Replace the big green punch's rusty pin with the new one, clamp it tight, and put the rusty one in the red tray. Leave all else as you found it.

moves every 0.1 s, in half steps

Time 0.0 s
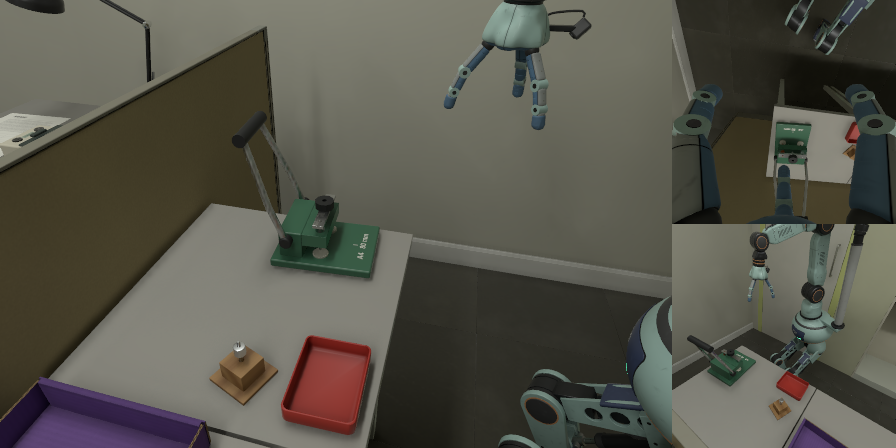C535 R567563431500600499440499420142t500418647i571541647m429541647e626474372

hold
B501501505
B504503517
B507505534
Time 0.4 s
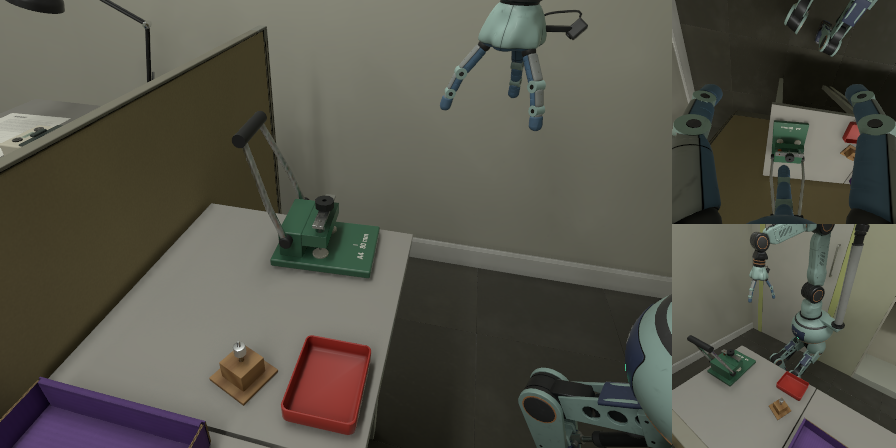C535 R564563428500600499443499418142t500418647i571541647m429541647e625474372

B510508549
B513510561
B514511567
B514511568
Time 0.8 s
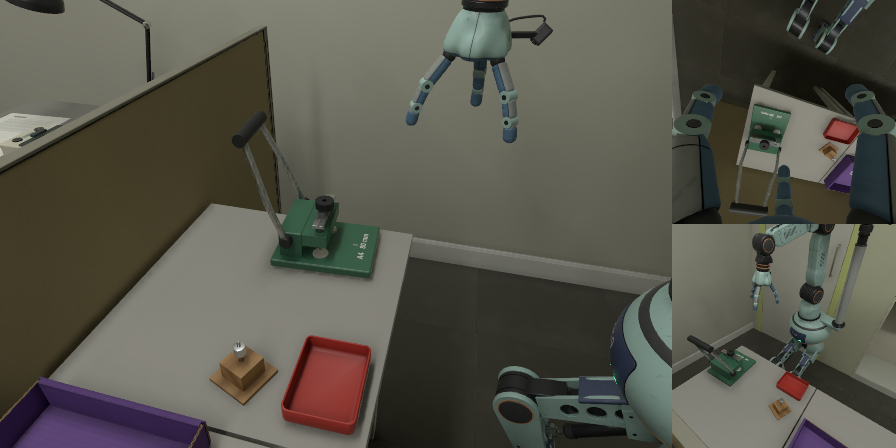C535 R547563415500600499459499409142t500418647i571541647m429541647e618474371

B513510564
B512509556
B509507542
B506504527
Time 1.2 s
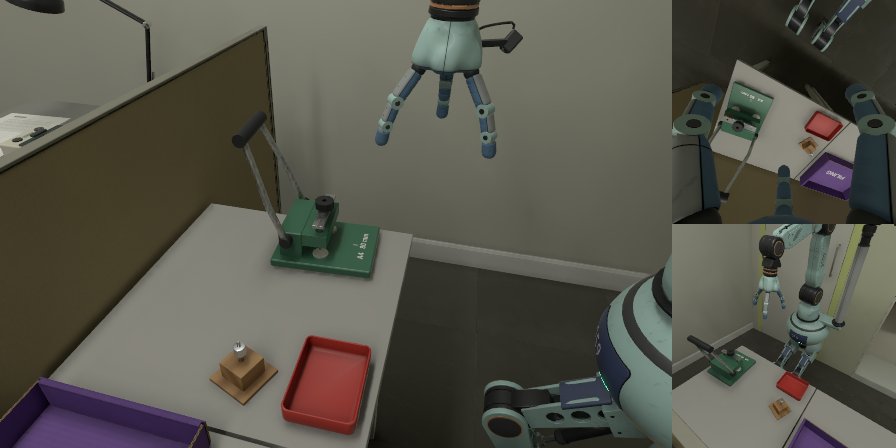C535 R535563402500600499474500404142t500418647i571541647m429541647e612474368

B502501511
hold
hold
hold
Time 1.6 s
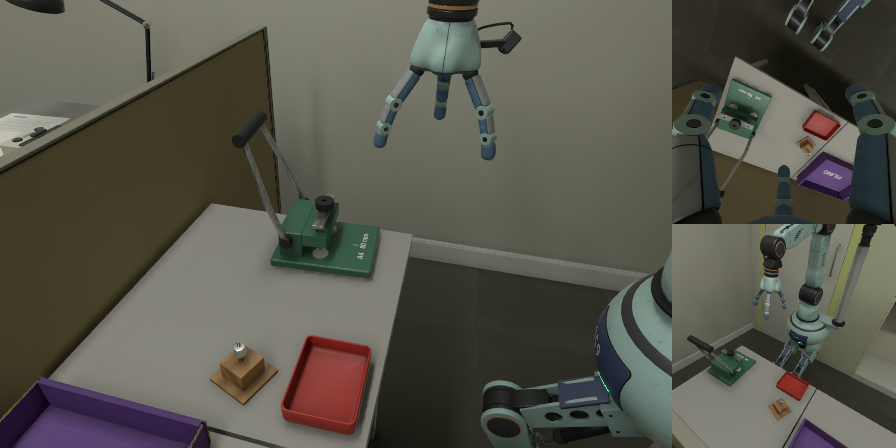C535 R535563401500600499475499403142t500418647i571541647m429541647e611474368

hold
R484510511500532500500t500507500i494497500m506497500
R469522521500568500500t500512500i490494500m510494500
R460530529500594500500t500511500i490494500m510494500
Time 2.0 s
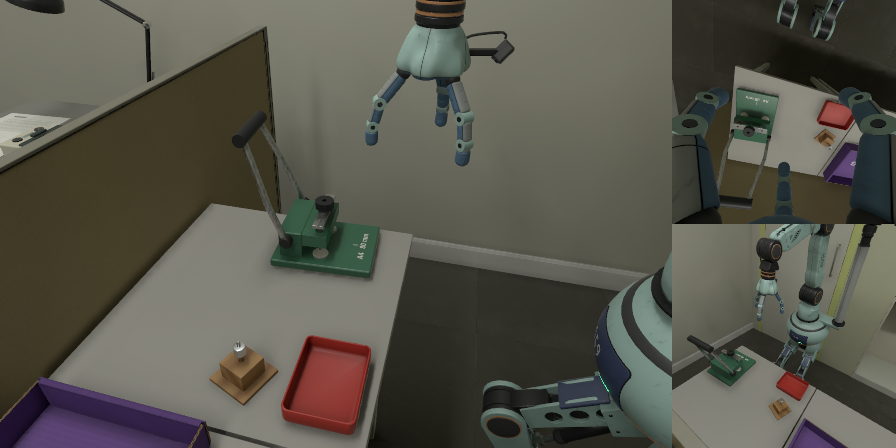C535 R531566404500600499444500417129t500428647i563536647m437536647e607474370

R458530529500608500500t500509499i491495499m509495499
R460528527500612500500t500506500i491495500m509495500
R462526527500614500500t500505500i490495500m510495500
R466524526502612502500t500505500i490494500m510494500
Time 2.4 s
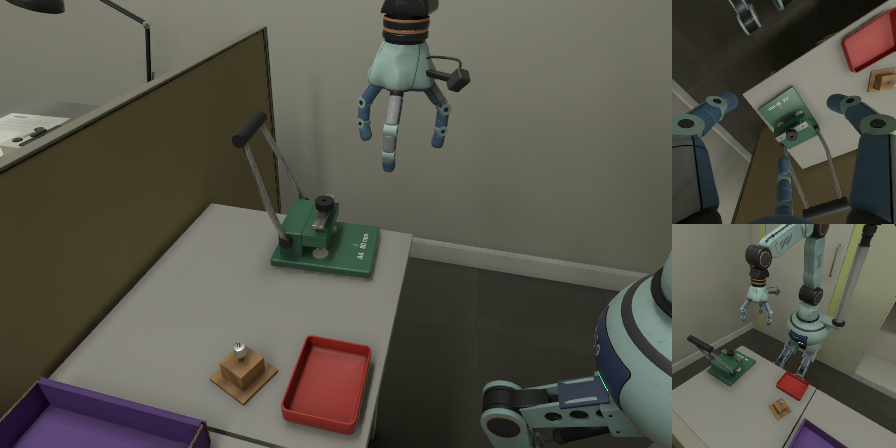C535 R522572410501600499401501486106t500436647i551530647m449530647e596477375

R467524524502612502500t500507500i490494500m510494500
R467524522500614502500t500508500i490494500m510494500
R467522522500616502500t500508500i490494500m510494500
R469522523500614500500t500508500i490494500m510494500
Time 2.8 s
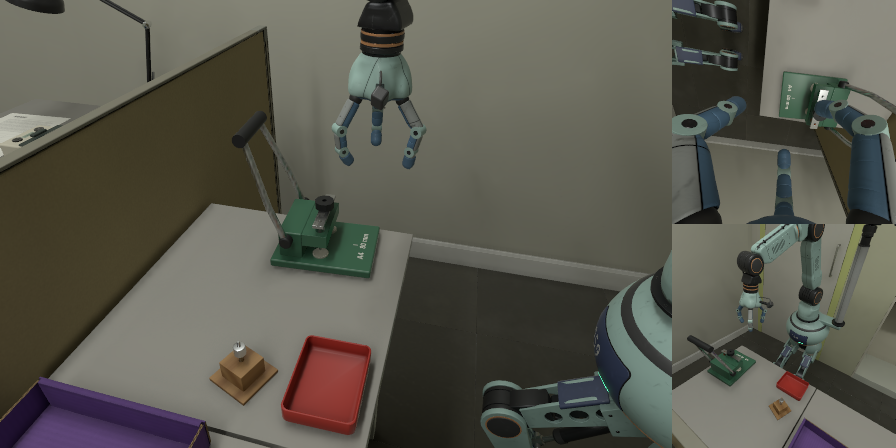C535 R515577415500600499424501565081t500445647i539523647m461523647e588481379

R471524521500614500500t500509500i490494500m510494500
R471524521502614502500t500509500i491495500m509495500
R469524521502614502500t500511500i495497500m505497500
R469524521500614502500t500512500i496498500m504498500
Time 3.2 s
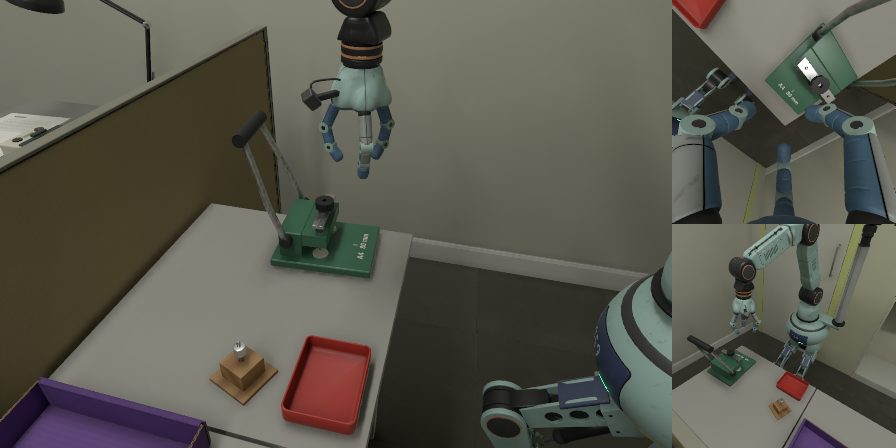C535 R509582420501600500500500600059t500458647i530518647m470517647e581485383

R469526521500614502500t500508500i499499500m501499500
R471528519500612502500t500508498i487492496m513492496
R471530521500614502500t500504500i499500500m501500500
R469532521500614502500t500511497i488493496m512493496
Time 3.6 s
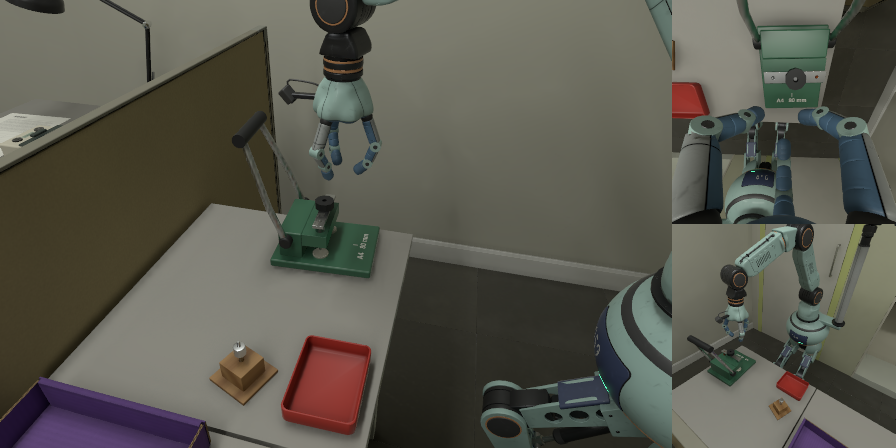C535 R502588425500600499575500567043t500467646i524514646m476514646e574490387

R467536522502614500500t500501501i505503502m495503502
R469542521502614500500t500498501i505503501m495503501
R471546521500610502500
R480542515500590502500
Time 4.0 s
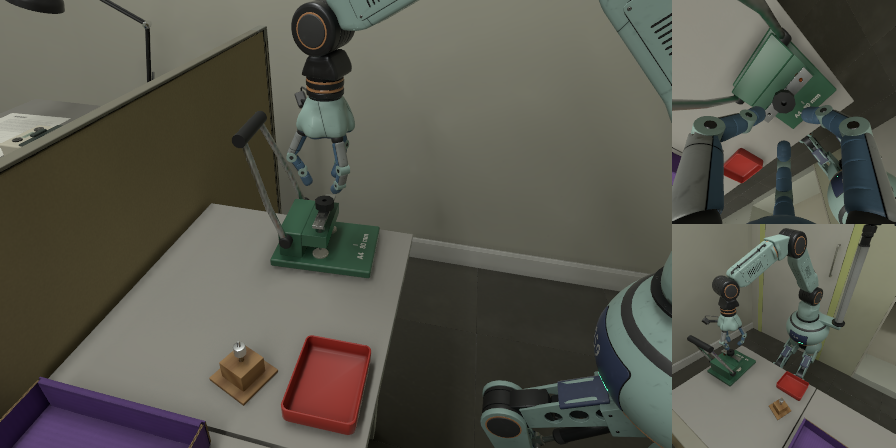C535 R496598429501600499600499491048t500467647i528516646m472516646e566498391

R489536508500564502500
R494520503502534502500
hold
hold
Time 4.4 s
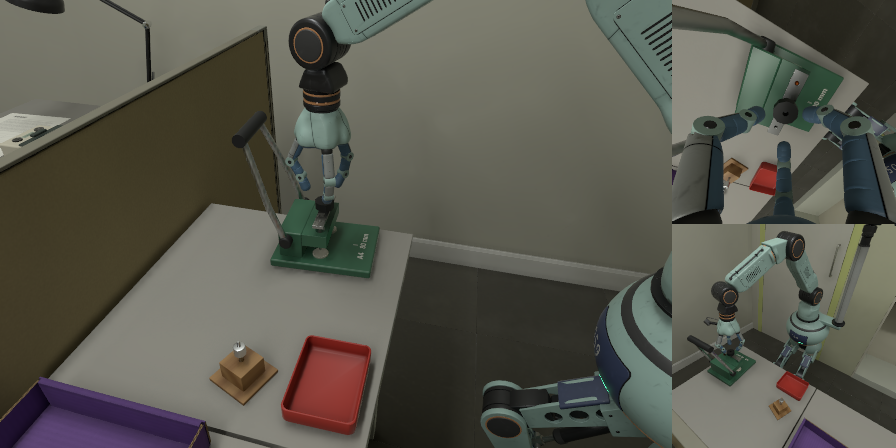C535 R495601430500600500595500469050t500467647i528516646m472516646e563500393

hold
R500508502
R503518504
R503526504
R503526504
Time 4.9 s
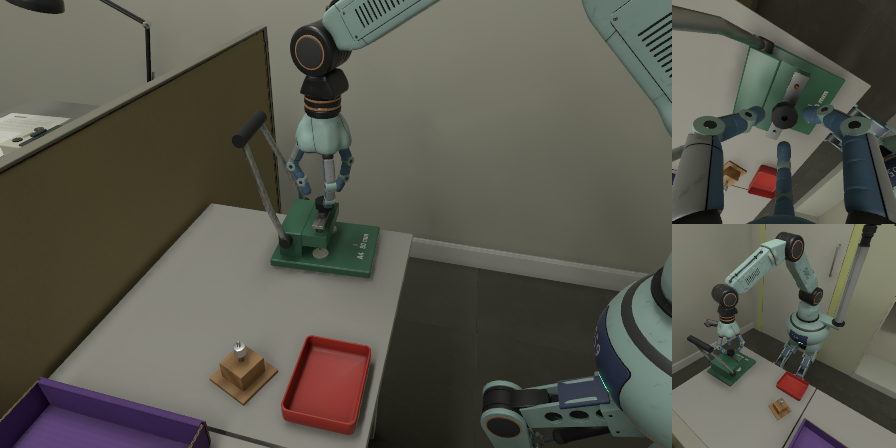C535 R495605430500600500595500470050t500467647i528516646m472516646e563501393

R500526502
R500524500t500506500i495497500m505497500
R500518500t500512500i490494500m510494500
R500510500t500507500i495497500m505497500
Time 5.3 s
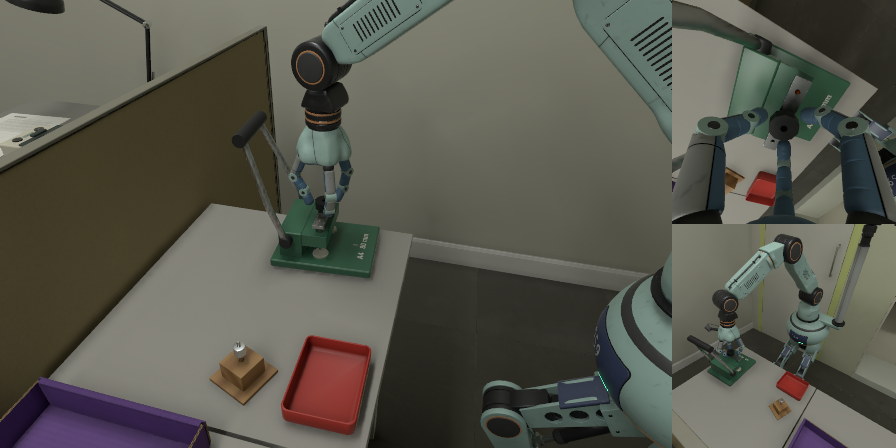C535 R495609431500600500595500470044t500470647i526515647m474515647e561503394

Rt500510496i488493495m512493495
Rt500521490i474485485m525485485
Rt500523488i472484482m527484483
Ri472483483m526485484
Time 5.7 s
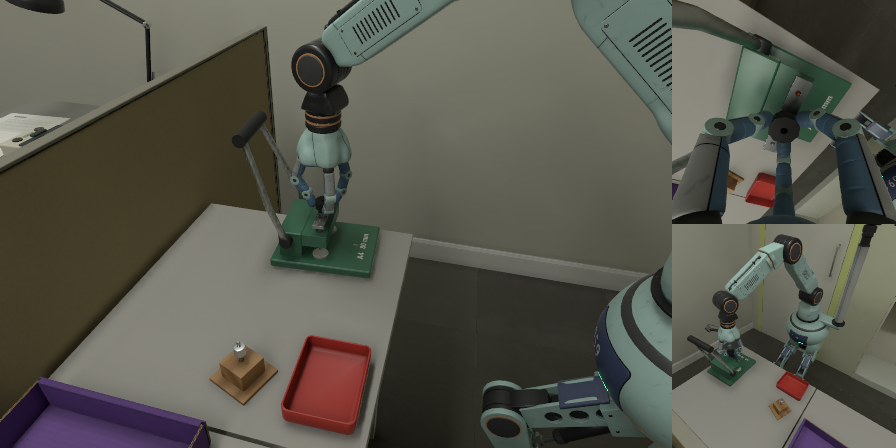C535 R495610431500600500595500469028t500478645i519512645m482510645e561503394

Rt500524487i471482481m528485482
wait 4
R502496500
hold
Rt500525486i470480478m529484480
Rt500528484i467478474m533482476
Rt500531481i464476470m536480472
R500496500498472500500t500533480i462476468m537479470
R500496502500426500500
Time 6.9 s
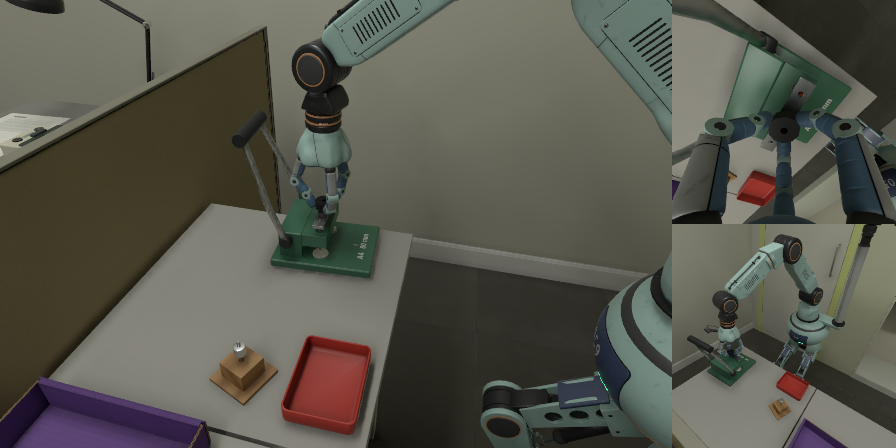C535 R495610431500600500599500485028t500478645i519512645m482510645e561503394

R500496502500392500500
R500496500500382500500
R500496500500380500500
R500496500500378500500i463475468
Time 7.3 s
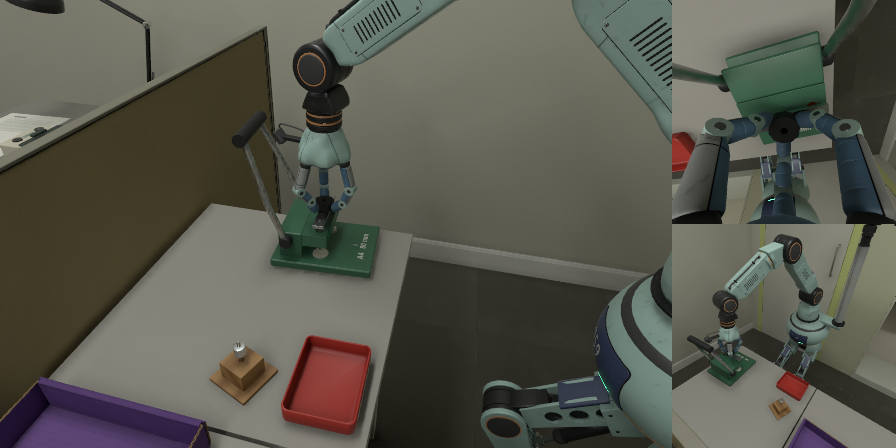C535 R495610431500600500575500566028t500478645i519512645m482510645e561503394

R500496500500378500500
R500496500502380500500
R500496498502382500500
R500496498500380498500
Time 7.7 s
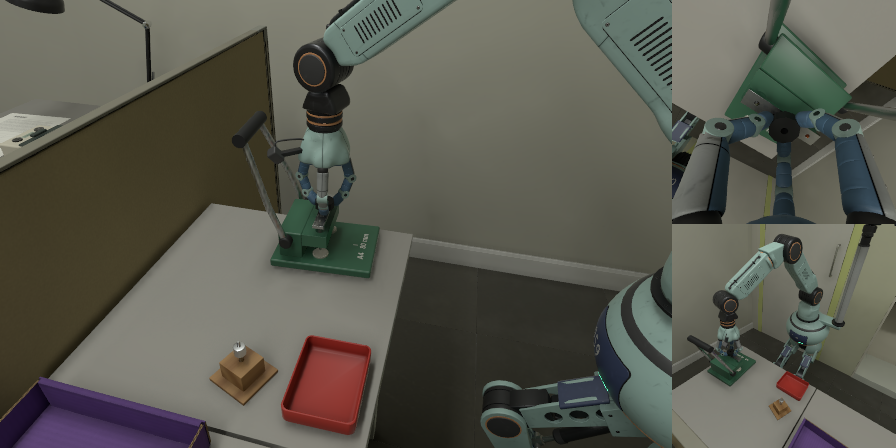C535 R495610431499600500496500600028t500478645i519512645m482510645e561503394

R500496498500380498500i463474468
R500496498500380500500
R500496498500380500500
R500496498502380498500
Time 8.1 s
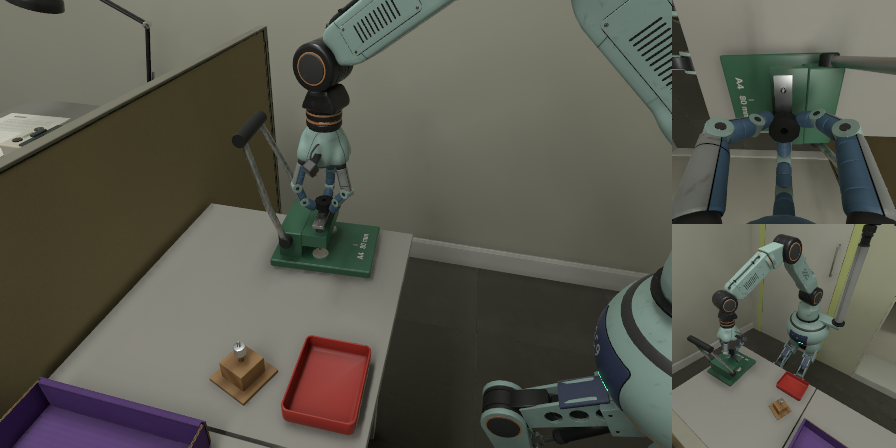C535 R495610431500600500419500559028t500478645i519512645m482510645e561503395

R500496498502380498500
R502496498500378500500
R502496498500378500500
R502496498500380500500i464473468m537480469
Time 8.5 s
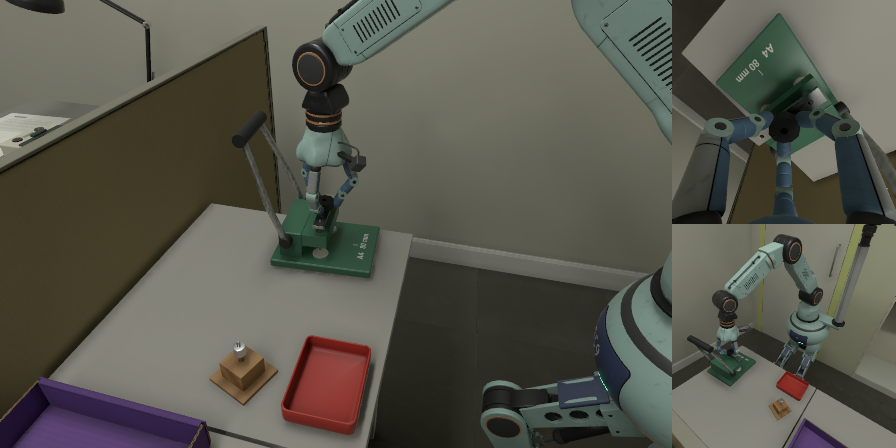C535 R495610431499600500404499473028t500478645i519512645m482510645e561503394

R502496498500380498500
R502496498502380498500
R502496498502380500500
R504496497500378500500
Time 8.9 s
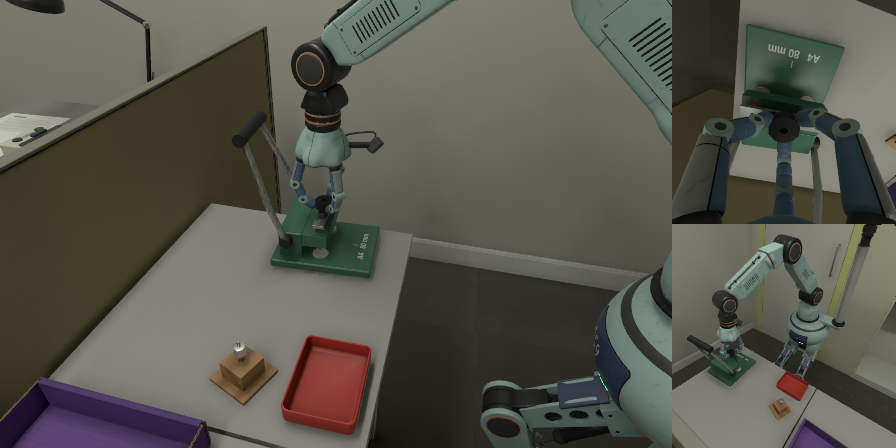C535 R495610431500600500450500413028t500478645i520512645m482511645e561503394

R504496497500380500500
R504496499500380498500
R504496499502380498500
R502496500502380500500
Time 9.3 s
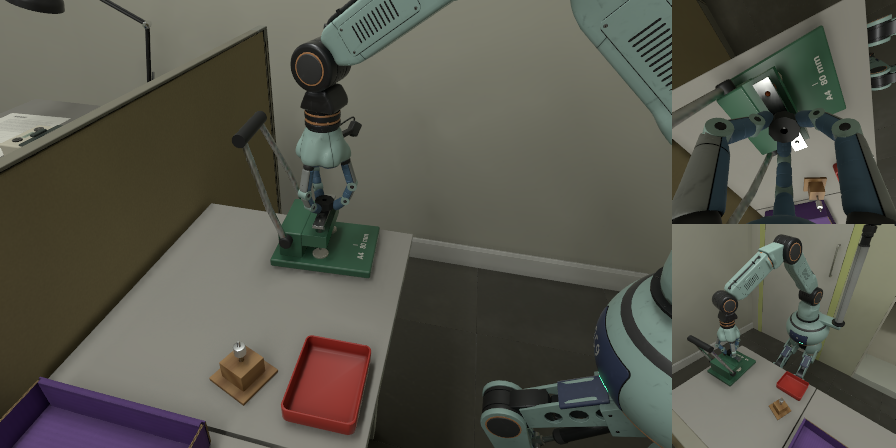C535 R495610431500600500547500412028t500478645i520511645m482511645e561503394

R502496500500402500500t500518492i479485488m521488488
R502496500500442500500t500500499i499500500m500500501
R502496502500500500500t500498500i501501500m498501500
R502498502500564500500t500496500i503502500m497502500
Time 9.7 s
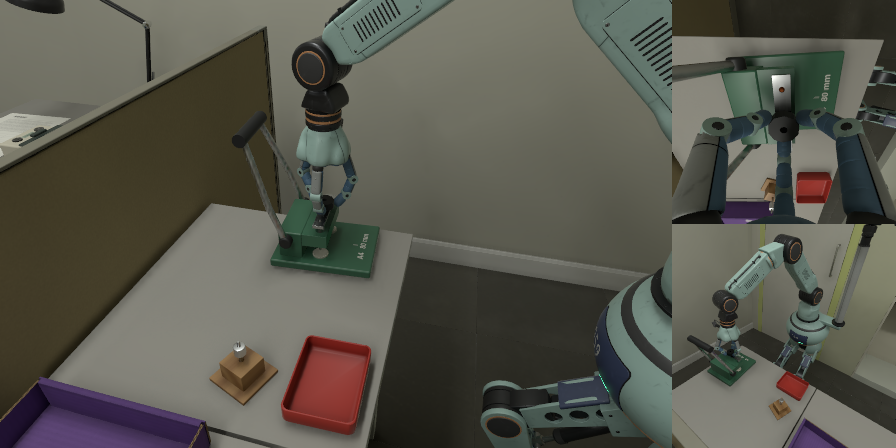C535 R495609431500600500567500426033t500475646i521513646m480512646e561503394

R502500500500606500500t500495500i505503500m495503500
R500500500500620502500t500494500m494503500
R500500500500620502500t500496500m494503500
R500500500498622500500m497501500
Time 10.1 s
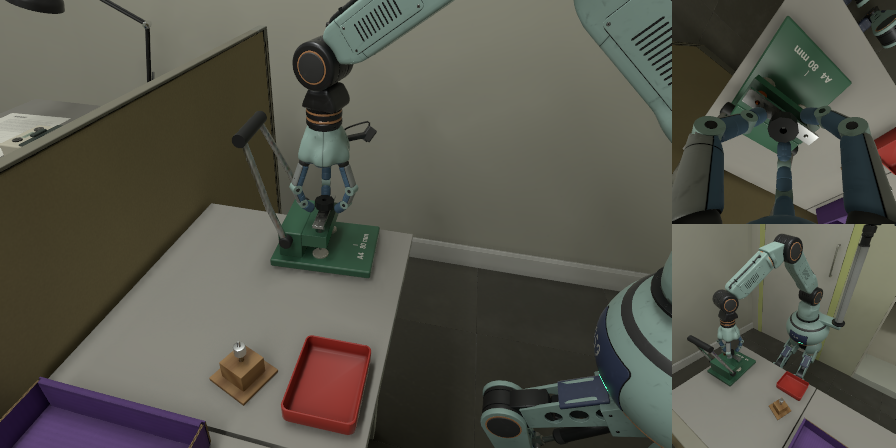C535 R495609431500600500486500401045t500469646i526515646m474516646e561503394

R500500500498620500500t500500501
R500500500500620500500m500500501
R500500500500620500500i501500500
R500500500500620502500
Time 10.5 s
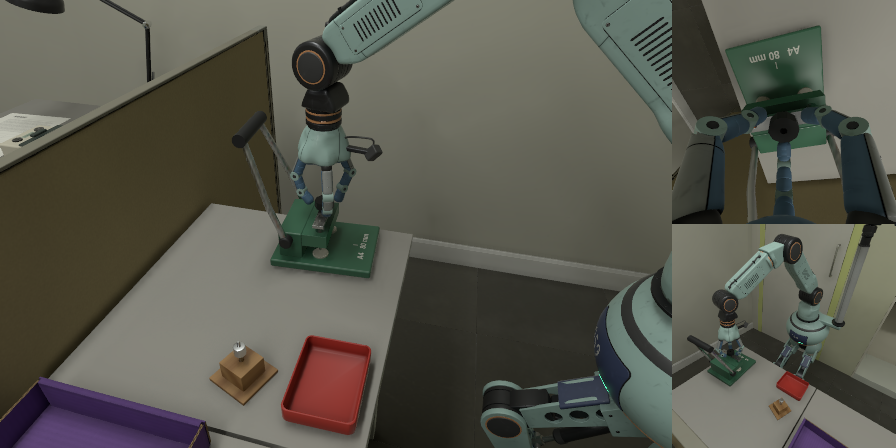C535 R495609431500600500414500450046t500469647i526515646m473516647e561503394

R500502500500622502500
R500500500498620500500
R500500500498620500500
R500500500500620500500
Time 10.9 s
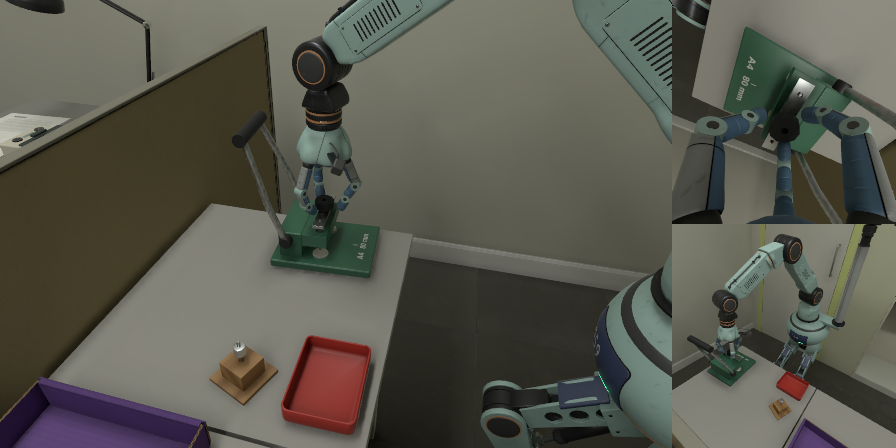C535 R495610431500600500407500536046t500469647i527515646m473516647e561503394

R500500500500620500500
R500500500500620502500
R500500500500620502500
R500500500500620500500
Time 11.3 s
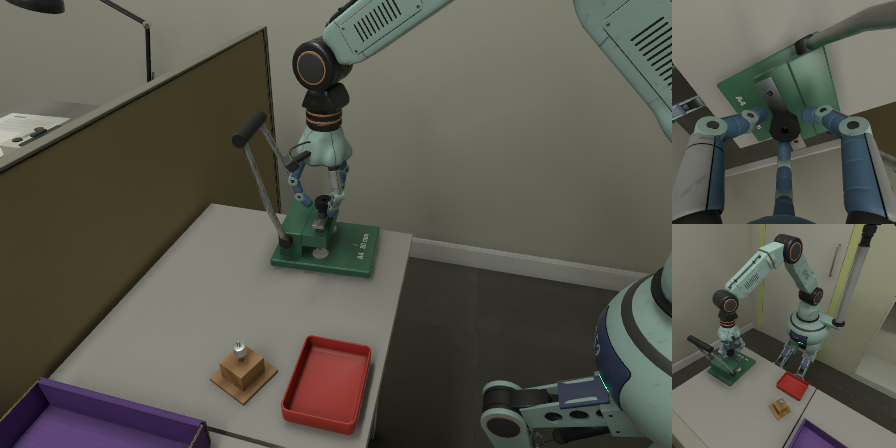C535 R495610431500600500459500591046t500469647i527515646m473516647e561503394

R500500500500620500500
R500500500500620502500
R500500500500622502500
R500500500500620502500
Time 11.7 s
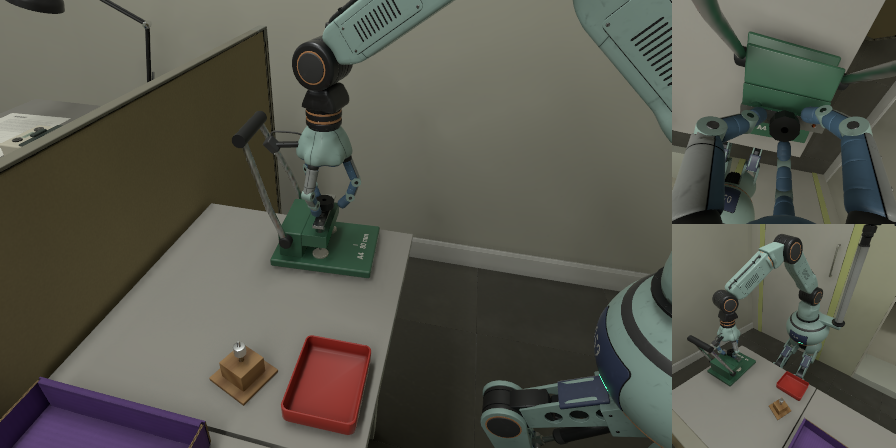C535 R495610431500600500556500583046t500469647i527515646m473516647e561503394

R500500500498618500500t500506500i491495501m505497500
R500500500498620500500
R500500500500594500500t500506500i495497500m505497500
R500500500502546500500t500506500i498499499m505497500
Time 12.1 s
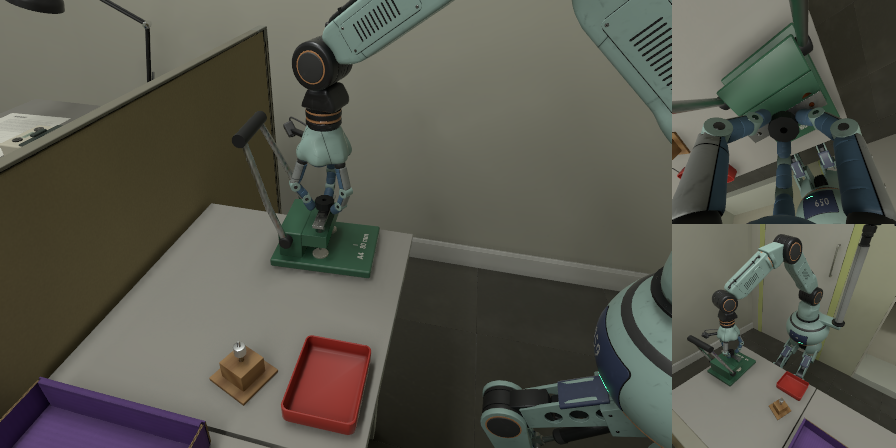C535 R495610431500600500597500523034t500475647i521512647m478513647e561503394

Rt500502499i496498498m502499499
R500500500500500500500t500511495i482491492m514492493
Rt500520490i472485484m524486486
Rt500523488i469483480m527484483
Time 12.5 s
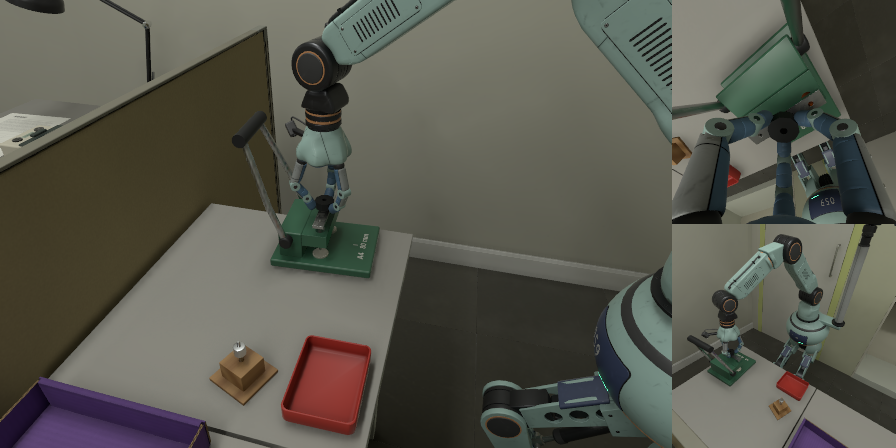C535 R495610431500600500598500522029t500477646i519511647m481511646e561503394

R500498498500474500500t500523488m527484482
R500498498500428500500
R502498500500394500500t500525486i467481477m530483479
R502498500500380500500t500528484i464479472m534481475
